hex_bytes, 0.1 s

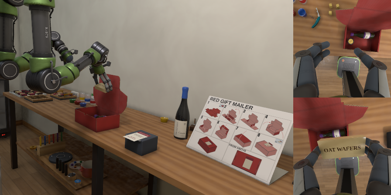R -239 198 1298, 23 92 33, 70 9 -71, 103, tips 0 -61 146, 12 60 147, -12 60 147. L -452 148 1451, 31 90 31, 71 0 -71, 61, tips 0 39 146, 12 -39 147, -12 -39 146. Base. Camera 463, 1 19 98, 100 -7 0

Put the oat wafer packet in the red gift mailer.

8008008008008008004C880080080080080080080080080080080080080080080085D8008008008008008008008008007FA8C0800
